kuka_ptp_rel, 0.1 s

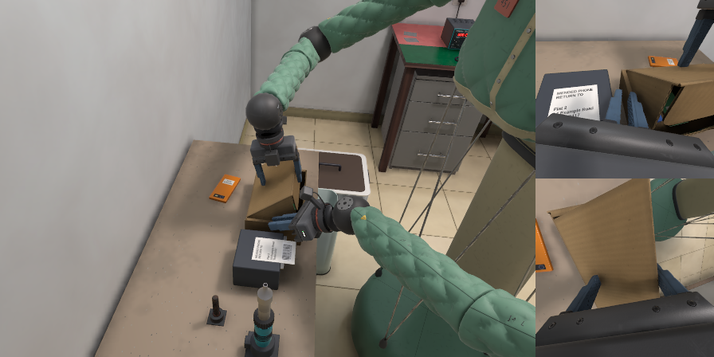R joints 43 35 -67 108 67 -97 -8, 607 -77 129, -24 7 -97, -93 28 25, 89. L joints 45 45 -92 115 -16 -42 73, 644 46 89, 71 -48 -51, -60 -80 -8, 12. Torso joints 854. Camera 815 724 814, -16 -75 -64, -98 18 3

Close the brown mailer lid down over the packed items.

R: PTP_REL {A1 -0.26, A2 0.33, A3 -0.72, A4 1.20, A5 -3.06, A6 0.94, A7 0.91}
R: GRIP(88.7)
L: GRIP(12.7)
